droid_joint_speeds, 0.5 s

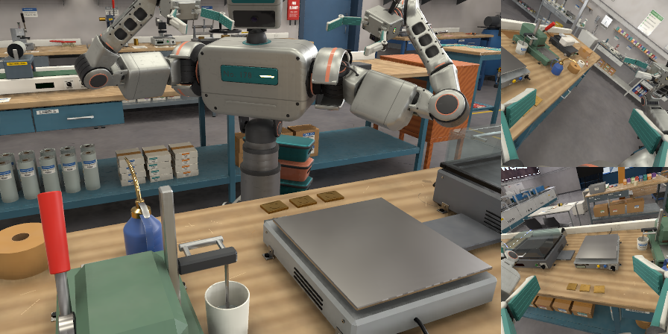R joints 98 28 -36 125 -123 90 10, 437 11 436, 40 85 -34, 90 -43 -3, 144. L joints 65 69 55 142 -95 132 22, 228 335 402, 79 -55 -26, -44 -82 37, 144. Torso joints 226. Camera 1493 576 506, -86 -36 -37, -39 92 0

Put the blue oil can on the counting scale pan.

[0.00, 0.00, 0.00, 0.00, 0.00, 0.00, 0.00, 0.00, -0.21, 0.10, -0.88, -0.22, -0.09, -0.62, -0.46, 0.00, 0.000]
